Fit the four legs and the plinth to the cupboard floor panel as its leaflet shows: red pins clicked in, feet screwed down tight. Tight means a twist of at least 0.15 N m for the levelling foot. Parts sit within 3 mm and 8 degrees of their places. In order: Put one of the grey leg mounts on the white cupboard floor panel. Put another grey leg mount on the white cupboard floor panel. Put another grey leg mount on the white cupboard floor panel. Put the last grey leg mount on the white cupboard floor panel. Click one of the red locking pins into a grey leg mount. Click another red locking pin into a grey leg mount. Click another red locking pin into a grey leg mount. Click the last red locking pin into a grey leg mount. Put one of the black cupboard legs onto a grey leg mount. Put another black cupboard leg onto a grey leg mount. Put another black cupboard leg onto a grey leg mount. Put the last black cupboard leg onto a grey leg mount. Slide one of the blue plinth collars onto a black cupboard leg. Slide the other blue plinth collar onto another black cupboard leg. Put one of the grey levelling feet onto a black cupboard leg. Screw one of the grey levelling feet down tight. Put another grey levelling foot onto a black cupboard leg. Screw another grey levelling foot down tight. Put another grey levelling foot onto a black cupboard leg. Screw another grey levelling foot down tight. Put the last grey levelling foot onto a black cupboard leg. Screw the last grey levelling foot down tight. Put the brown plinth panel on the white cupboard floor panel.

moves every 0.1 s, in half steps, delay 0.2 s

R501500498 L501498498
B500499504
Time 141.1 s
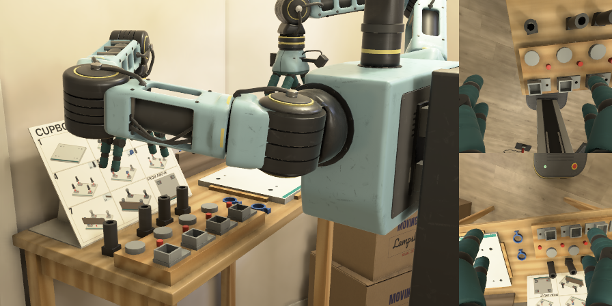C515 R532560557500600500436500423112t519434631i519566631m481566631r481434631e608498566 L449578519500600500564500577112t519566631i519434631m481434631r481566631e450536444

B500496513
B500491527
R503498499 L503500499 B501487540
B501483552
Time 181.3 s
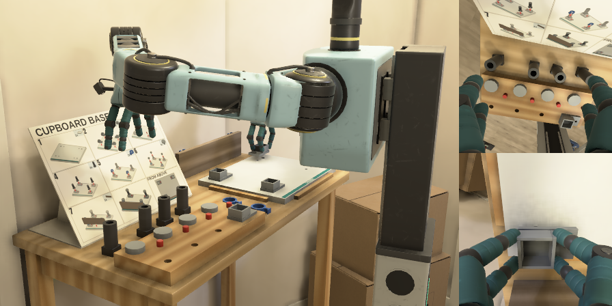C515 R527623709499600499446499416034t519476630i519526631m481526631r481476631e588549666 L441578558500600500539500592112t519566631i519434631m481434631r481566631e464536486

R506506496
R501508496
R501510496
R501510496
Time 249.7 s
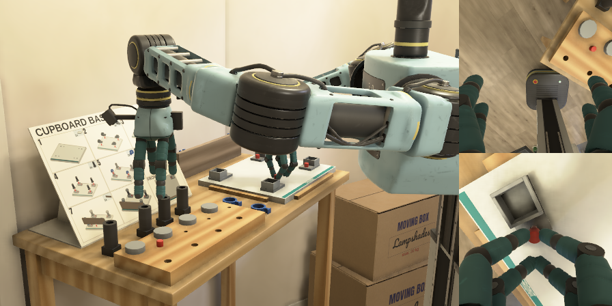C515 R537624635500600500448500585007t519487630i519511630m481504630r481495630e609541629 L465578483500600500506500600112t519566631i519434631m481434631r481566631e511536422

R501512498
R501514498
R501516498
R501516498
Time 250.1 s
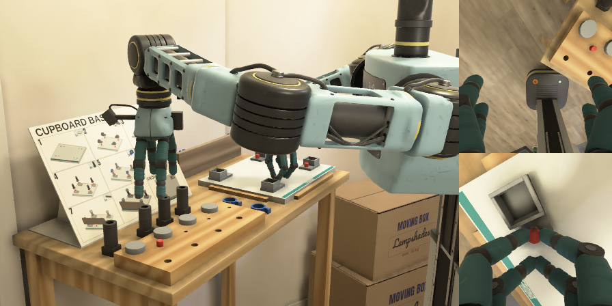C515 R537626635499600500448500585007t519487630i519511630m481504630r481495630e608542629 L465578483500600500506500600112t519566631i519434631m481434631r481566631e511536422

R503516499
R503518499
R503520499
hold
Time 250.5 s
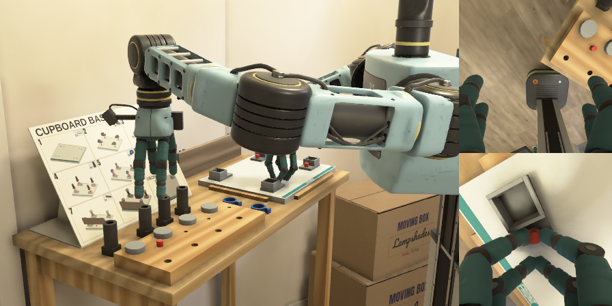C515 R537627635499600500448500585007t519487630i519511630m481504630r481495630e608542629 L465578482500600500506500600112t519566631i519434631m481434631r481566631e511536422

hold
hold
R503506499t500512495i500481491m500482490r500517490
R503500499t500501500i500501500m500499500r500499500
R502498501t500498500i500502500m500502500r500498500
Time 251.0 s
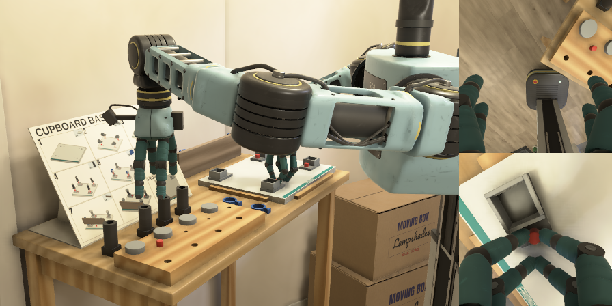C515 R537628635498600500448500585007t519487630i519510630m481504630r481495630e607542629 L465578483500600500506500600112t519566631i519434631m481434631r481566631e510536423

Rt500496500i500504500m500504500r500496500
R501496498t500493500i500507500m500513500r500490500
R501492496t500491500i500507500m500513500r500489500
R501480496t500491501
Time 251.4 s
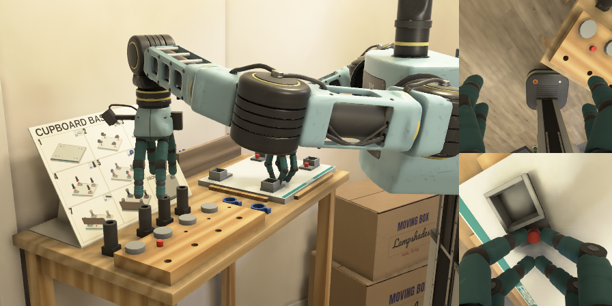C515 R537628635499600500448500585012t519484630i519513631m481507631r481492631e608542629 L465578483500600500506500600112t519566631i519434631m481434631r481566631e511536423

R501468496t500492501
R501454496t499494501
R501448496e516502493
R503450499t500502500
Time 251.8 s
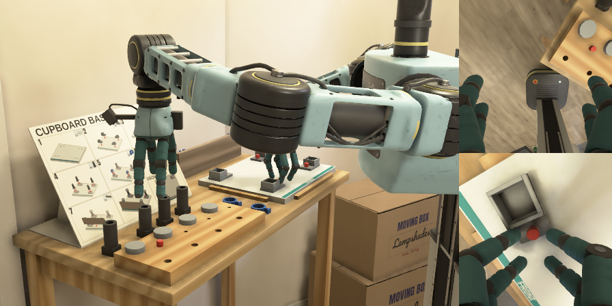C515 R537625635499600500448500585028t519476631i519520631m481519631r481481631e608541629 L465578483500600500506500600112t519566631i519434631m481434631r481566631e511536422

R503458499t500507500
R503472499
R501486498t500505500
hold
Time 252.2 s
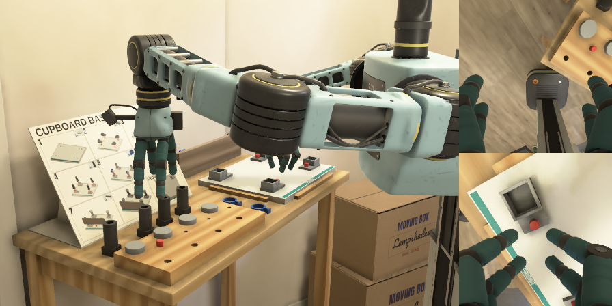C515 R537617635499600500448500585029t518475631i519520631m481520631r481481631e611541627 L465578483500600500506500600112t519566631i519434631m481434631r481566631e511536422

hold
hold
B501501500
B507506500
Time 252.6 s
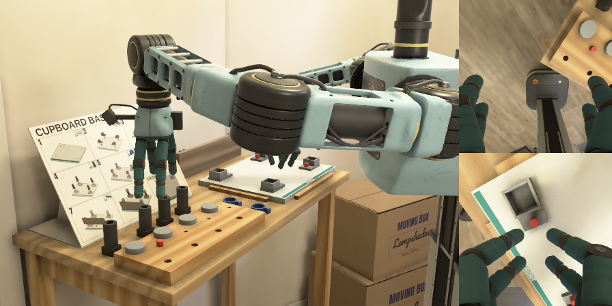C515 R537615635500600500448500585024t518480631i519520631m481520631r481481631e611541627 L465578483500600500506500600112t519566631i519434631m481434631r481566631e511536423

B517516499
B528527499
B536535499
B539538499
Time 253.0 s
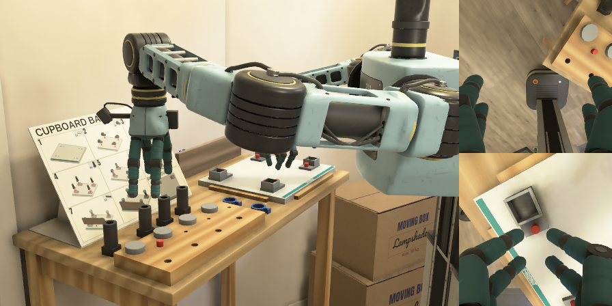C515 R534616632499600499448500585024t518480631i519520631m481520631r481481631e608541625 L461577480500600499506501600112t519566631i519434631m481434631r481566631e507536420

B536535499
B529528499
B518517500
hold
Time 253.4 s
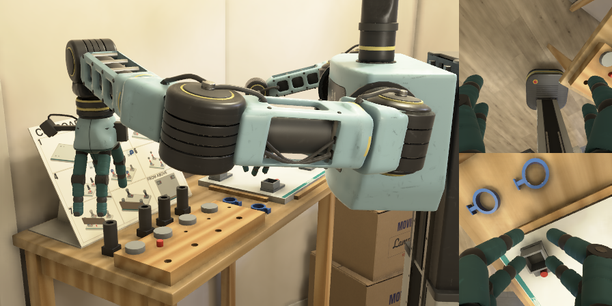C515 R515615616500600500448500585024t518480631i519520631m481520631r481481631e592541611 L442579464501600500506500600112t519566631i519434631m481434631r481566631e491536406

hold
hold
hold
hold
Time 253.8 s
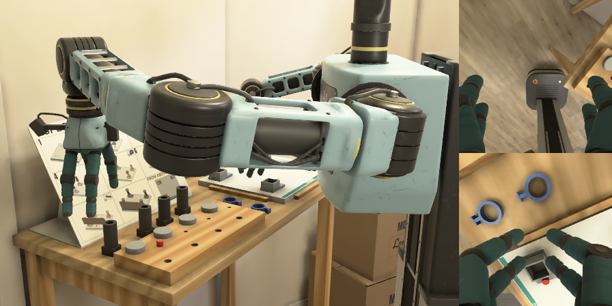C515 R514615615499600500448500586024t518480631i519520631m481520631r481481631e588541606 L441578463500600500507500600112t519566631i519434631m481434631r481566631e486536402

hold
hold
hold
hold
